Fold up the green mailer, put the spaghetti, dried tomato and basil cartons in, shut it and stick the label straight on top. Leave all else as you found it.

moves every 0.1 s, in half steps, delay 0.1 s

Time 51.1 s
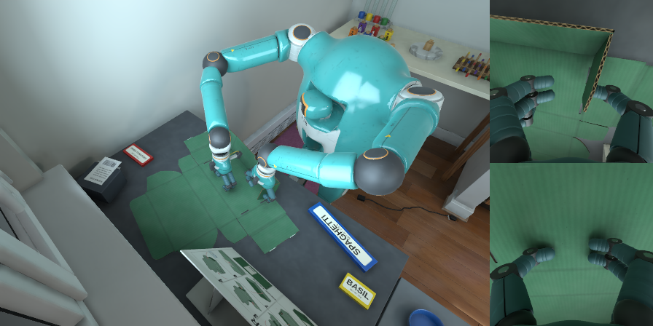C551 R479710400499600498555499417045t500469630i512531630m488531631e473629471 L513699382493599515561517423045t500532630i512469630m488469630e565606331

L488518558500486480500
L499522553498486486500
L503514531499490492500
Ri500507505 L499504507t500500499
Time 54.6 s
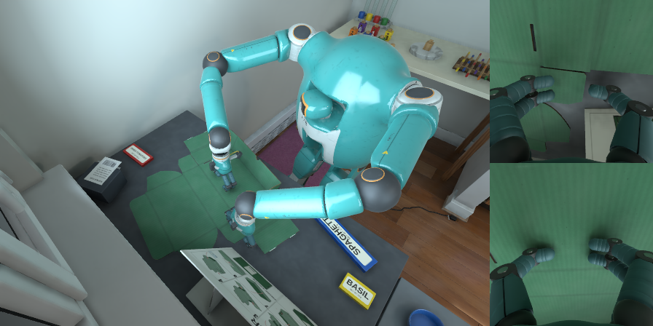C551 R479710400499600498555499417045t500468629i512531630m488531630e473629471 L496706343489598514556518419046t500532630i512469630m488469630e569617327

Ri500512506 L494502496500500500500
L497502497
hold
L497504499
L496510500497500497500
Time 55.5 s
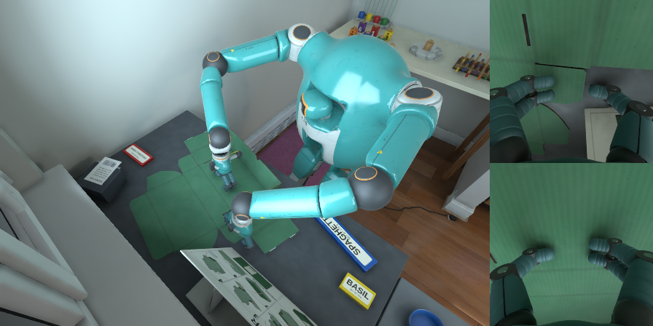C551 R479710400499600498555499417046t500468629i512531630m488531631e473629471 L495708343491599510556514419046t500532630i512469630m488469630e566618330

L491506509
L490506511
L489506509
Rt500496504 L490504507
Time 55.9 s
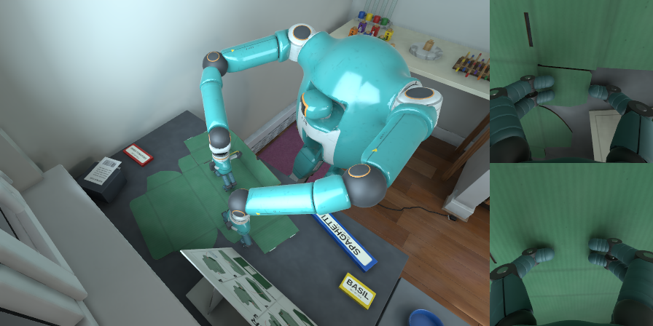C551 R479710400499600498555499417046t500468629i512530630m488531631e473629472 L494709345492599508557511418046t500533629i512469630m488469630e564619331

Ri500514506 L493502503t500498500
L493502503t500497500
Ri500515506 L495500502t500496500
Lt500495500
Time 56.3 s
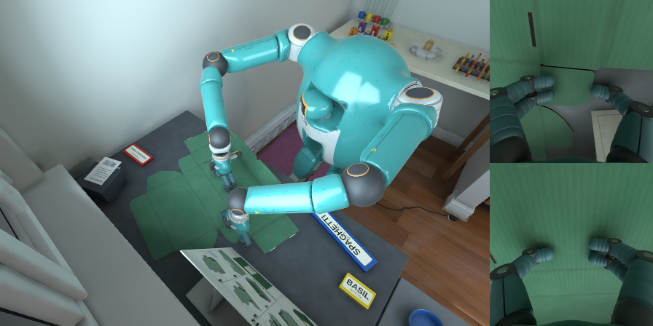C551 R479710400499600498555499417046t500468629i512530630m488531631e473629472 L494709345493599508557511418048t500535630i512469630m488469630e564619332

L495498502
Rm500506503 L493494503t500494499
L493490503
Ri500516506 L492484506499500498500t500493498
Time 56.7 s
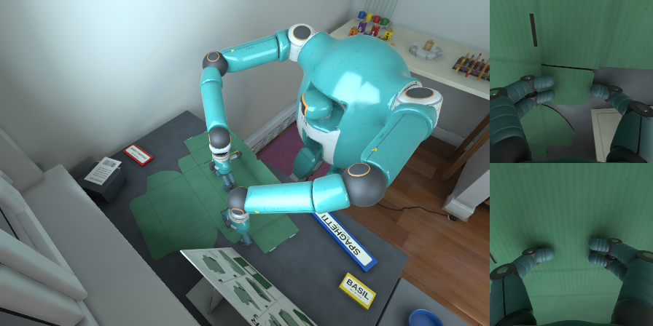C551 R479710400499600498555499417046t500468629i512530630m488531631e473629472 L494708345493599508557511418048t500535631i512469630m488469630e564618332

L490480507497500497500
L488476512491500495500
L485476515487500490500t500493497
L482476519486502489500t500492497
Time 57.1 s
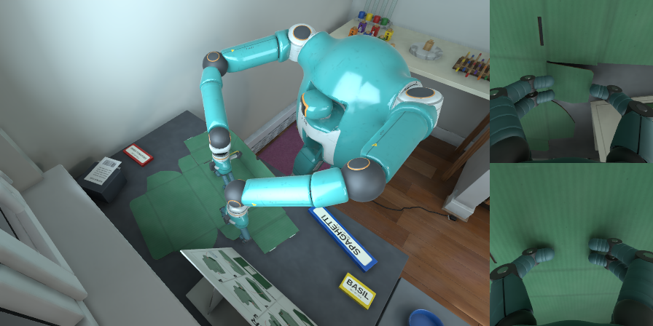C551 R479710400499600498555499417046t500468629i512530630m488532631e473629472 L493703346496600503557505418047t500534631i512469630m488469630e563615333

Rm500505503 L482482519487502490500e467480534
Ri500517506 L489498509497500499500t500492497
L498514496510500507500
L505520487517502510500
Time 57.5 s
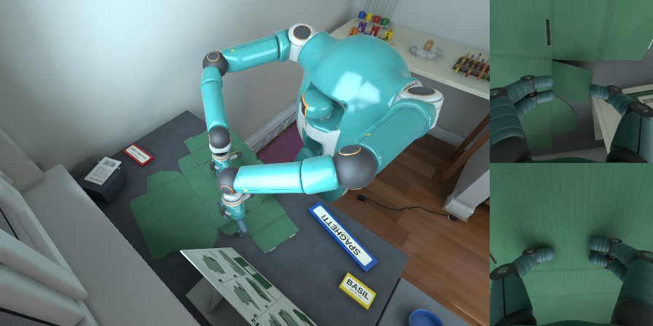C551 R479710400499600497555499417046t500468629i512531630m488532631e473629472 L492699347500600497558497418046t500533629i512469630m488469630e558611338

L506514484518502512500t500492498
Rt500496503 L509504481519500513500t500494499
L510496478521500513500
L505496482514500507500t500502501
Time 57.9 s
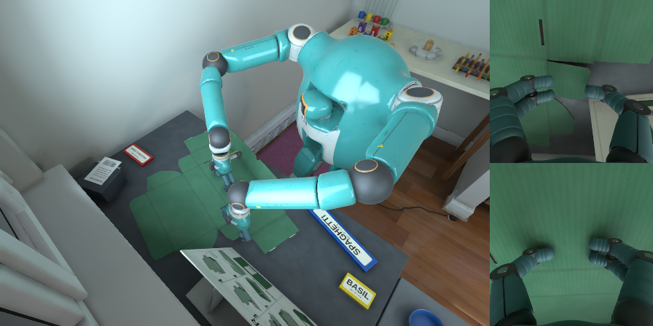C551 R479710400499600497555498417046t500469629i512531630m488532631e473629472 L495701344491599510556513418039t500526627i512469630m488469630e565614330

Rm500504503 Lt500505502
L497504497t500506502
hold
Ri500517506
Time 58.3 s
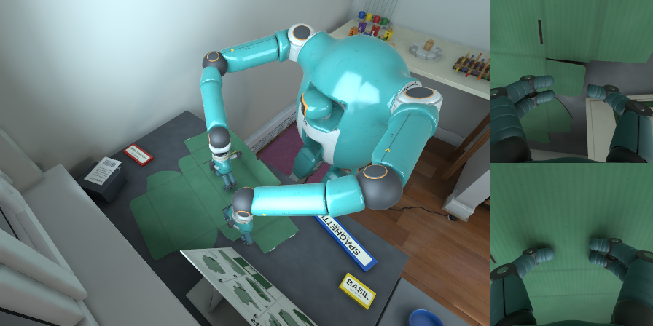C551 R479710400499600497555498417046t500468629i512531630m488532631e473629472 L495700343489598514556518419044t500531629i512469630m488469630e569615327

hold
Rm500504503 L499506498
Ri500518507
Rm500503503
Rt500497503 L497504497
